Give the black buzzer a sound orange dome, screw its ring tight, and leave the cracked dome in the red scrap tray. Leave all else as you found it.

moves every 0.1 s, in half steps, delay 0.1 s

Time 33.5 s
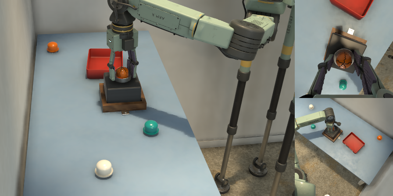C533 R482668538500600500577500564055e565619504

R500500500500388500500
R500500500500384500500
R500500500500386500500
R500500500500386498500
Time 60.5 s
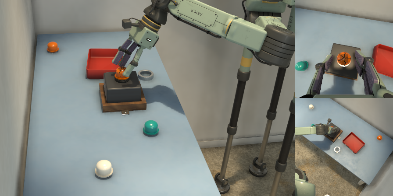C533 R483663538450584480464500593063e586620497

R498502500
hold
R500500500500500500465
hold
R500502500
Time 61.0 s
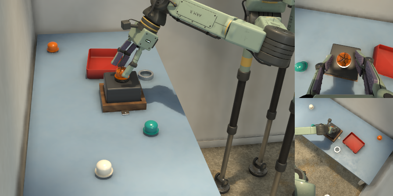C533 R482663538450584480464500593059e586621497

hold
hold
hold
hold
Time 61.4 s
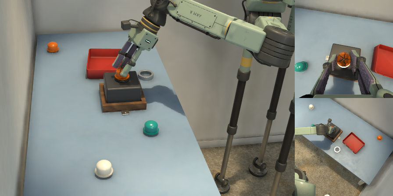C533 R482663538450584480464500593038e586621497

hold
hold
hold
hold
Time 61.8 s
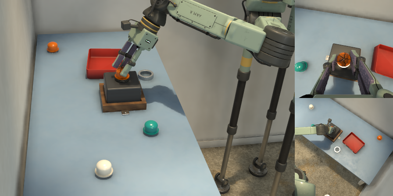C533 R482663538450584480464500593037e586621497

hold
R498480502500504500500
R497462508500510500500
R488458537500516498500
R477468571502518498500
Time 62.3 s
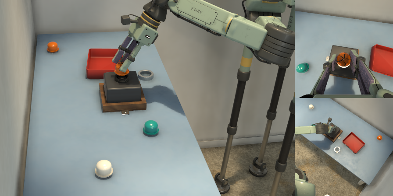C533 R482658541449585484470500595037e584618498

R466478598500520498500
R463488606500518500500
R464498612500518500500
R464508612502520500500
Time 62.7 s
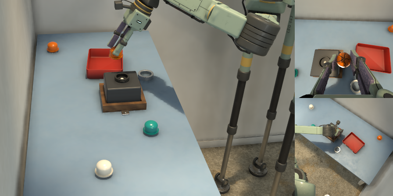C533 R474655562449585490482501598037e568614503

R465516610502520502500
R465524604502520502500
R470534596500520502500
R474546581500518502500
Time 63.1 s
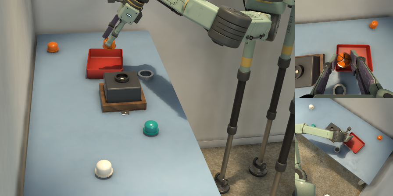C533 R467660584448585498497500600037e552614512

R484552554500516502500
R491548529500514502500
R497532510
hold
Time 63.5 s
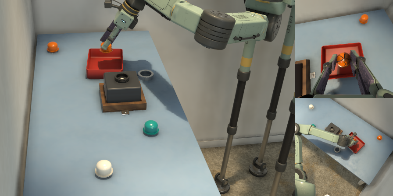C533 R465669592447585503506501600037e546619514

hold
hold
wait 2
R500518500
R500536500
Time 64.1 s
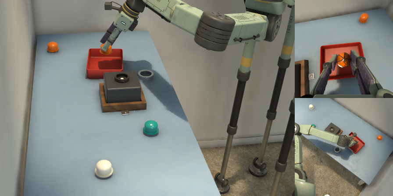C533 R465669592447585503506500600037e546619514

R500546500
R500544500
R500540500
R500534500
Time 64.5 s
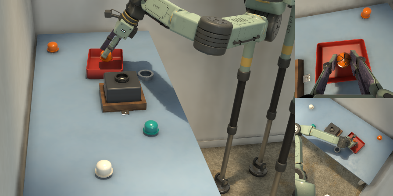C533 R465678592447585503506500600037e545624514

R500526500
R500516500
R500510500
R500506500500500500516
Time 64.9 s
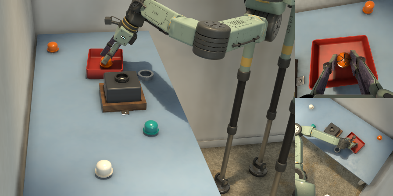C533 R465683592447585503506500600037e545626514

hold
hold
hold
hold
hold
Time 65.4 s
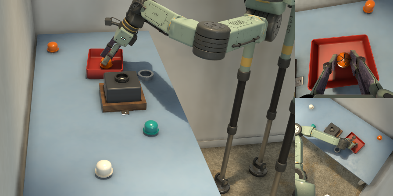C533 R465683592447584503506500600037e545626513

hold
hold
hold
hold
R500478500500502500500
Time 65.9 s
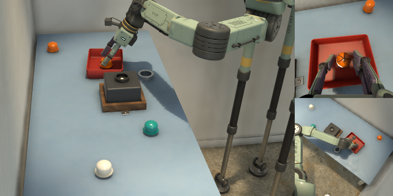C533 R465684592447585503506500600053e545626513

R498454500500504500510
R490432505500504502500
R477424514500504502500
R453434533500506500500
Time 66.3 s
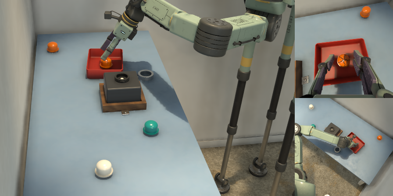C533 R464673593446584504508500600060e545621515

R431450548500506500500
R418474557500506502500
R412486558500506502500
R410498560500506502500
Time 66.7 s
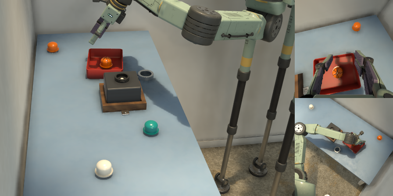C533 R449664603446584507513500599063e533618527

R410508558500504502500
R411520554500504504500
R411528552500506504500
R416538545500506504500
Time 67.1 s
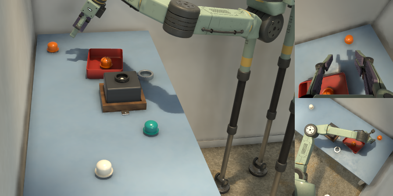C533 R431666615446584509516500599063e521622543

R429542536500506504500
R444544526
R459540514500504504500
R479526506
